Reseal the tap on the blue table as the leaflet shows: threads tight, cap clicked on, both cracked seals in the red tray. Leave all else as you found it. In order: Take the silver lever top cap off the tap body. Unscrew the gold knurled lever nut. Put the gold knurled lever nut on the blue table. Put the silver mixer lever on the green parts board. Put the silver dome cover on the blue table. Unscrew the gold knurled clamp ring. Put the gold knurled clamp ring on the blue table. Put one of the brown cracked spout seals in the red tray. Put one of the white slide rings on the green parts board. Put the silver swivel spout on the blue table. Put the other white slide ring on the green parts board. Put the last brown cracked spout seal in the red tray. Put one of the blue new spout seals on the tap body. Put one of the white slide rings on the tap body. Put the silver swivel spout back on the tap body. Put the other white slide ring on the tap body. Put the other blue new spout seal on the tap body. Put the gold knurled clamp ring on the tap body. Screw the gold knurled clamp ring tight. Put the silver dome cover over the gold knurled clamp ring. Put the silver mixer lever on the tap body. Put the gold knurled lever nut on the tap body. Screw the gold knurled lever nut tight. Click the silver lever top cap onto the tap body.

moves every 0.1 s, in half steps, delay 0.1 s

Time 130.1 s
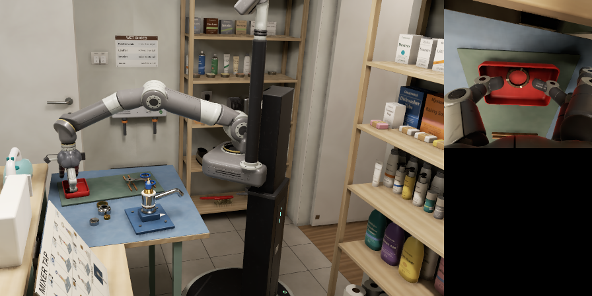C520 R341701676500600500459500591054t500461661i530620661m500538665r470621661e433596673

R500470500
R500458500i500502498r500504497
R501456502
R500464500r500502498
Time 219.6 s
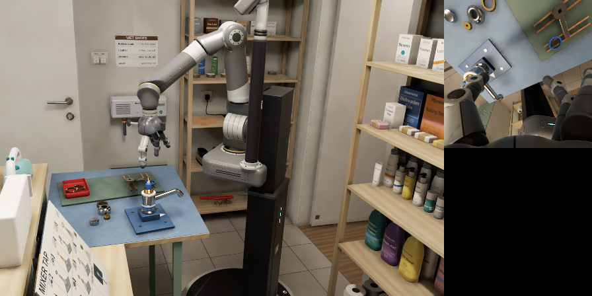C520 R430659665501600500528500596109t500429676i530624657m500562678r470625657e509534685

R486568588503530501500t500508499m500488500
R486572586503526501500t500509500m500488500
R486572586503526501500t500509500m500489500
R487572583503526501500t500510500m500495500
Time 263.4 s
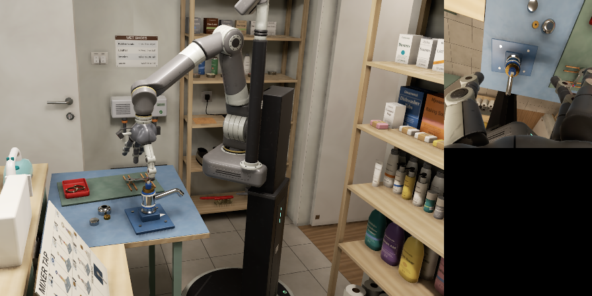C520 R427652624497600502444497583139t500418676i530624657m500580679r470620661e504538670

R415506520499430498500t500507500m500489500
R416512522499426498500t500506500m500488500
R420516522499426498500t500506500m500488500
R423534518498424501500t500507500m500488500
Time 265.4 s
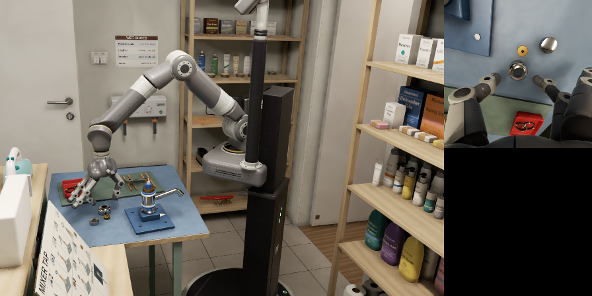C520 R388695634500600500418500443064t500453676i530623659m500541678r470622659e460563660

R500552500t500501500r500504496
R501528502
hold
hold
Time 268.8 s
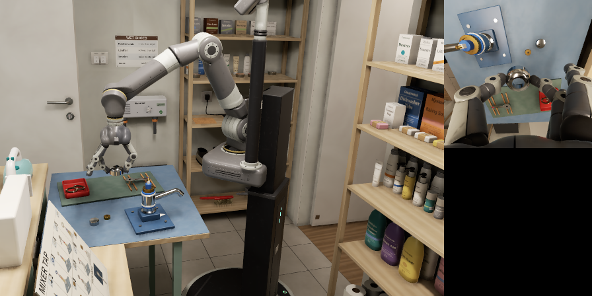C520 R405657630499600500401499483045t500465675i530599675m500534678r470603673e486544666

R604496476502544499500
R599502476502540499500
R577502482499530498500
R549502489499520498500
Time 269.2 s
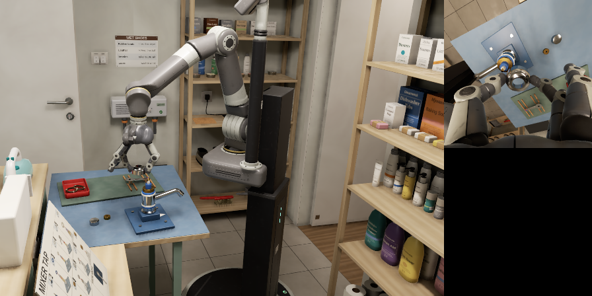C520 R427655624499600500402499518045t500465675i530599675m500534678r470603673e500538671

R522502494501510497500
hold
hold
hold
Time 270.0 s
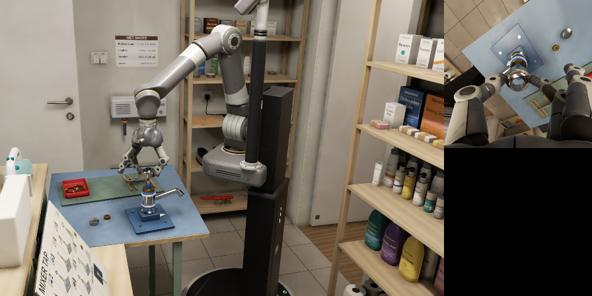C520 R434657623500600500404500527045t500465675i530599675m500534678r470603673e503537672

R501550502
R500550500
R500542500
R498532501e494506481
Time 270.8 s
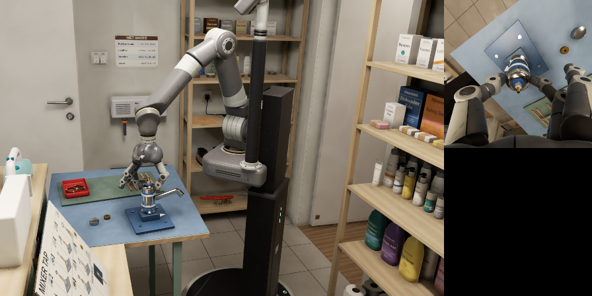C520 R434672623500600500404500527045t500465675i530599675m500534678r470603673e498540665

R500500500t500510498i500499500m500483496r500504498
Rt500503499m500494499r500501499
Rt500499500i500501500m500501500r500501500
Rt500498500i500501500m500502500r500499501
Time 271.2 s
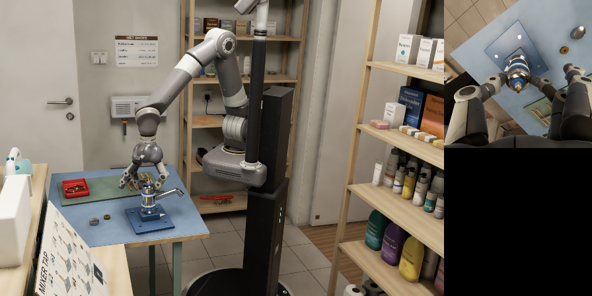C520 R434672623500600500404500527046t500464676i530597675m500534678r470605672e498540665

Rt500497500m500503500r500496503
Rt500496500m500504500
Rt500493500i500512492m500505500r500510493
Rt500495500i500519488r500510493
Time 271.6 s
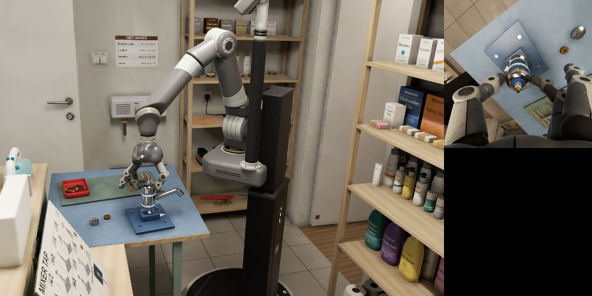C520 R434672623500600500404500527053t500461676i530599675m500537678r470601674e498540665

Ri500520487r500518487
Ri500514489r500513491
R500496500i500507494
R500478500i500505496r500513489
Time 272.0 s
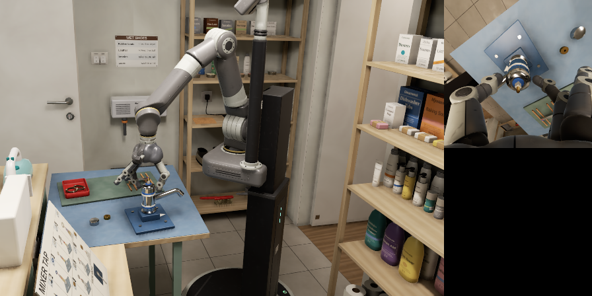C520 R434672623500600500404500527061t500457676i530619662m500541678r470611668e498540665

R500454500
R501434502i500505496
R498426505500502500500t500503500m500496500
R489436525500512500500m500495499r500501500
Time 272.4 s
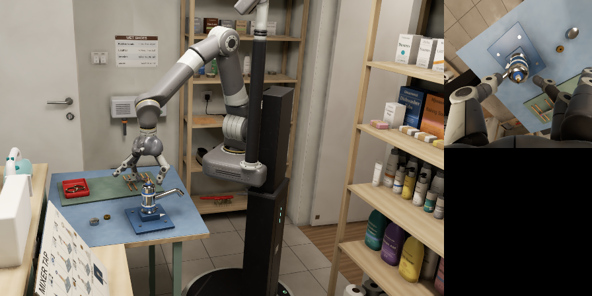C520 R434663623500600500404500527061t500457676i530623658m500541678r470623658e501538670

R478452551500522500500i500501499m500497500r500501499
R467476576497532499500t500504500i500501499m500494499r500499501
R459498594496540500500t500509499i500498502m500487498r500495504
R458510600497542502500t500501500i500503497m500501500r500503497
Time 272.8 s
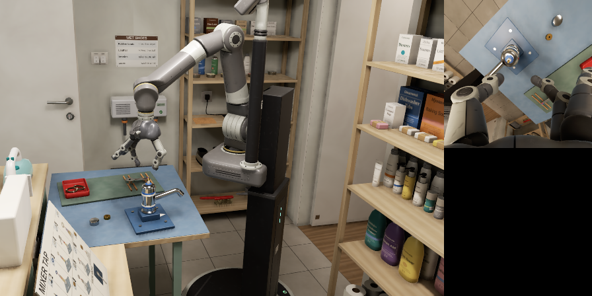C520 R430652633499600499409500542054t500459676i530623659m500537678r470623659e505536678

R459514599499542503500i500503497
R460522596499538503500r500506494
R459534594499532503500i500504496r500503497
R461544589499526503500r500503497
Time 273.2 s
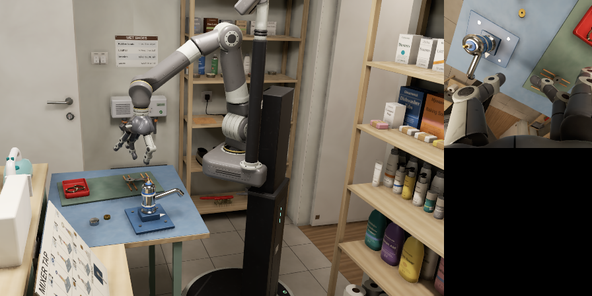C520 R420656655497600497427500568051t500462676i530622660m500536678r470621660e503536682

R463552585499522503500r500503497
R465558584499520503500r500503497
R466560581499518503500
R466560581499518503500r500503497e439524486
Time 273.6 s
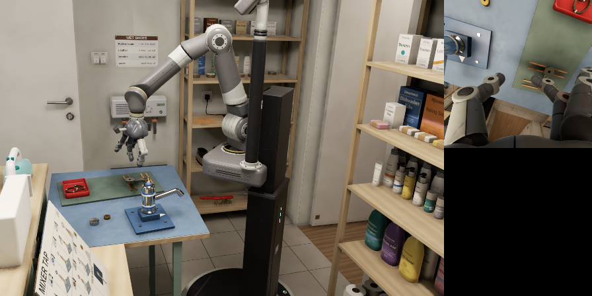C520 R412667675496600496441501581053t500461676i530622660m500537678r470619662e493538679

R466560581500518504500r500503497
R466560579502518503500r500503497
R469556575501516502500
R473544559499512503500r500505496
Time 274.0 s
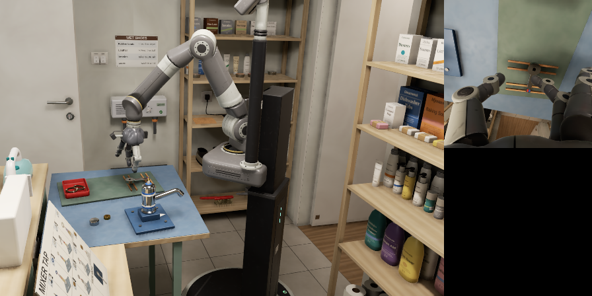C520 R404681693494600497453500588053t500461676i530622660m500537678r470616664e478545678

R482530538499508503500r500506495
R492512518
Rr500505496
R500500500501500502500r500505496
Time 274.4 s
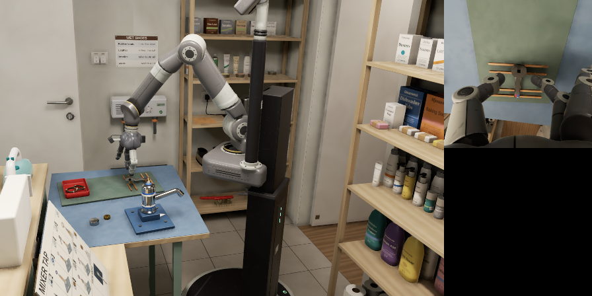C520 R400688703494600496459501591053t500461676i530622660m500537678r470618663e470549680

Rr500505496
R502504499r500504497
R500528500499502503500
R501554502499504503500
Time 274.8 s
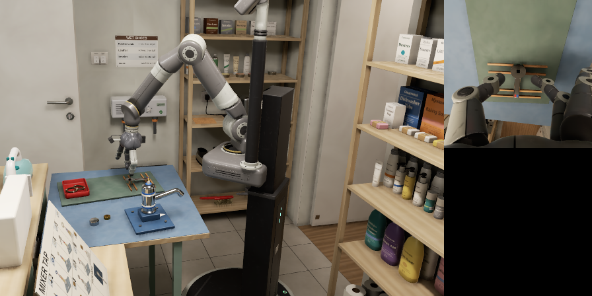C520 R400688703493600497459500591053t500461676i530622660m500537678r470623658e470549680

R501562502
R500554500
R500530500
R501508502499500503500
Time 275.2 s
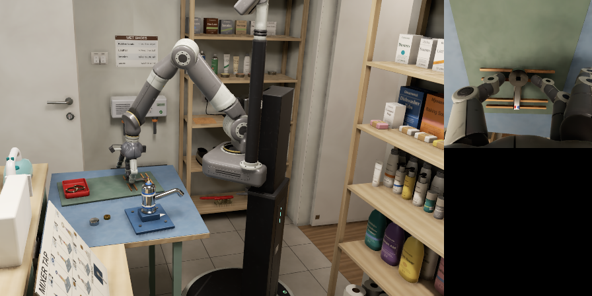C520 R400700703492600497460500592053t500461676i530622660m500537678r470624658e462554681

hold
Rt500504500i500503497m500497500
R500500500m500496500
Rt500504500
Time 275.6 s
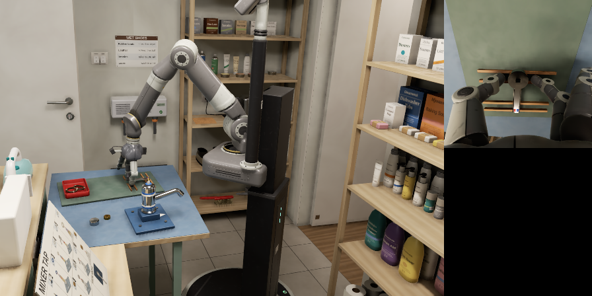C520 R400701703491600496460500592053t500461676i530622660m500537678r470624658e462555682

Rt500504500m500496500
Rt500504500m500496500
Rt500504500m500496500
Rt500504500m500496500
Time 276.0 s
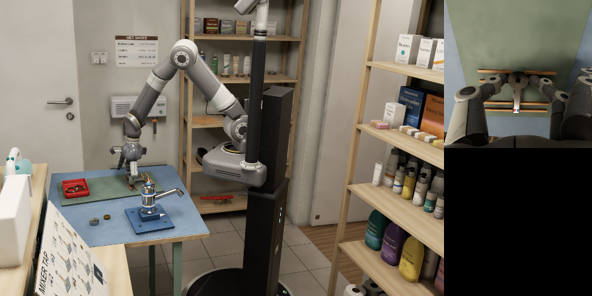C520 R400701703491600496460500592043t500466676i530621660m500532678r470624658e462555682

Rt500504500m500496500
Rt500502499i500503497m500496499
Rt500509498i500500499m500485496r500498502
Rt500516495i500497503m500475491r500494505
Rt500519494i500494505m500472490r500490508
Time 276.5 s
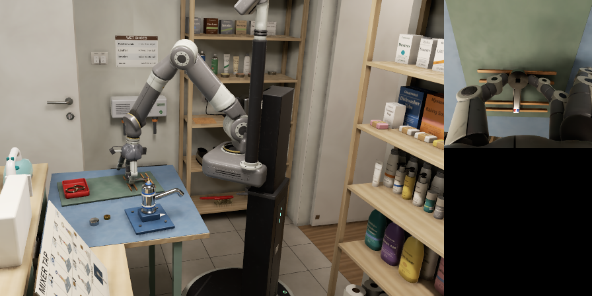C520 R400701703491600496460500592037t500468676i530619662m500529678r470623659e462555682

Rt500520494i500494505m500472490r500491507
Ri500493505r500492506
Ri500494504r500492505
Ri500496503r500492505
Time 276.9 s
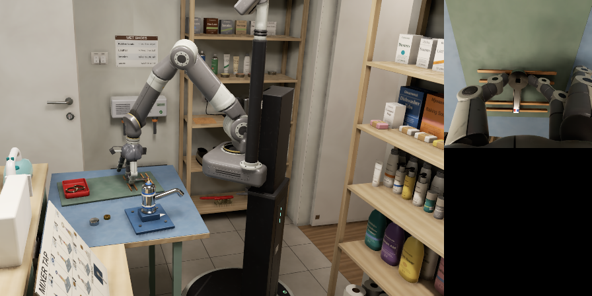C520 R400702703491600496460500592036t500470675i530611668m500529677r470612667e462555682

Ri500495503r500492505
R500498500r500492505
R500486500i500498501r500493504
R500474500i500497501r500496502
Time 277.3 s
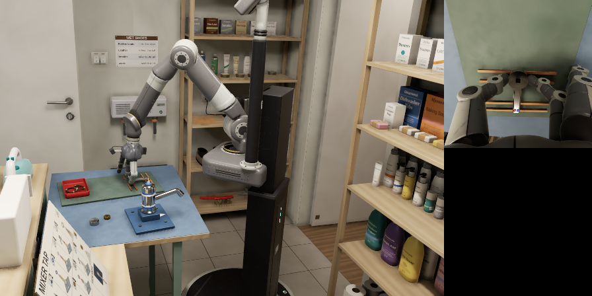C520 R400701703491600496460500592036t500470675i530605672m500529677r470603673e462555682

R500466500i500496502r500498501
R502462495r500498501
R512454473i500495503r500498501
R523446448501500497500
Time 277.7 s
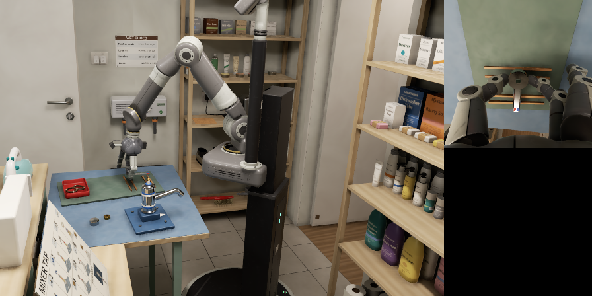C520 R400693702491599496460500592036t500470675i530602673m500529678r470599675e467551681

R531438432
R531432425501498497500
R532430422
R534430421501498497500
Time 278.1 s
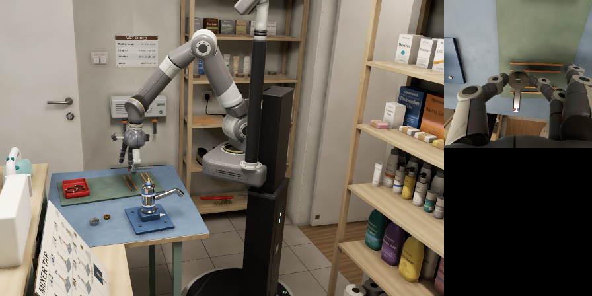C520 R407679687492600497460500592035t500470675i530598675m500529678r470598675e481543677

R535430420
R533432420502500495500
R534434419
R534440414
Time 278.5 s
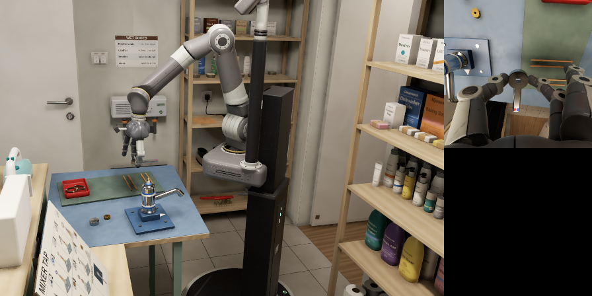C520 R414664669493600497460500591035t500470675i530598675m500529678r470598675e497537678

R538452409500498496500
R540466404502498495500
R541480401502498495500
R543492398502498495500
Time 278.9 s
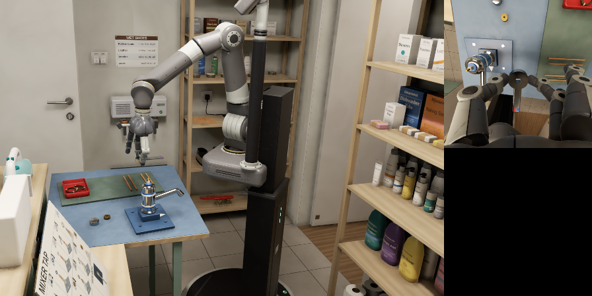C520 R423654648496600498459500591035t500470675i530598675m500529678r470598675e506535681

R542498400502498495500
R539502407500498496500
R530502428500498496500
R522502453
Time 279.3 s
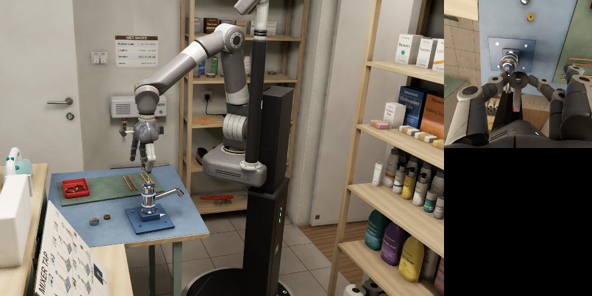C520 R432654627499600500458500591035t500470675i530598675m500529678r470598675e506536675

R510500476
hold
hold
hold
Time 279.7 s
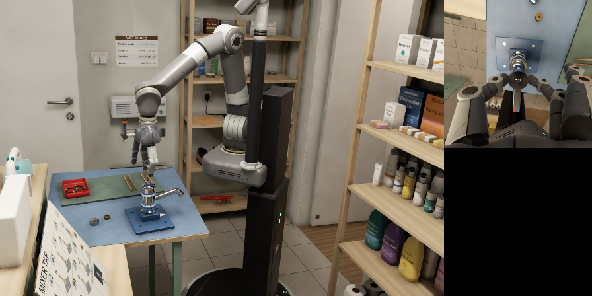C520 R434654623500600500457500590035t500470675i530598675m500529678r470598675e505537672

R501506502
R501514502e501504486
R500530500e496506477
R501544497e489508476
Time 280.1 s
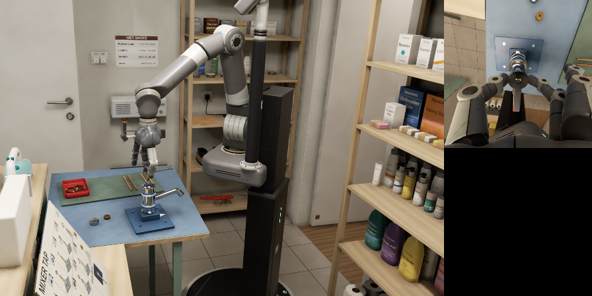C520 R434657623500600500457500590035t500470675i530598675m500529678r470598675e505537671

R498546501e485510478
R499538503
R501522502
hold
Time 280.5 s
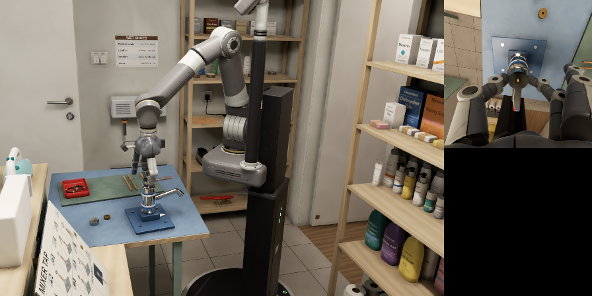C520 R434666623500600500457500590035t500470675i530598675m500529678r470598675e503539666

hold
Rt500516495i500500499m500476492r500499500
Rt500507500i500505497m500483496r500503498
Rt500482507i500513492m500509505r500513492
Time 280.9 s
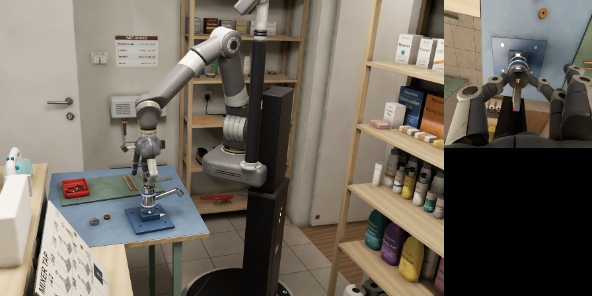C520 R434666623500600500457500591036t500470675i530598675m500529678r470597676e502539666

Rt500454506i500518489m500537506r500522486
Rt500445501i500518488m500556501r500523484
Rt500452494i500515488m500546497r500515489
Rt500474493i500510492m500529494r500508493
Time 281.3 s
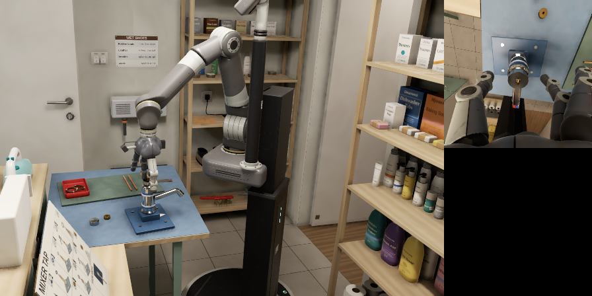C520 R434666623500600500457500590119t500427682i530618663m500570683r470620661e502539666

R501500502t500487495m500514496
Rt500494498i500505496
R500494500t500496499i500503497
R500466500t500496499
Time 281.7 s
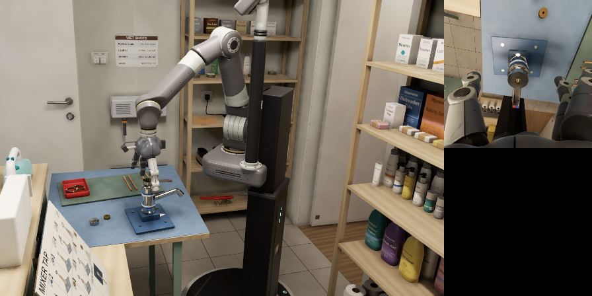C520 R434666623500600500457500590152t500409676i530624658m500590678r470624657e502539666

R496436500503496501500t500503500m500496500
R478434501503480501500t500512500m500488500
R454452500500458500500
R431478500502440499500t500510499m500490499
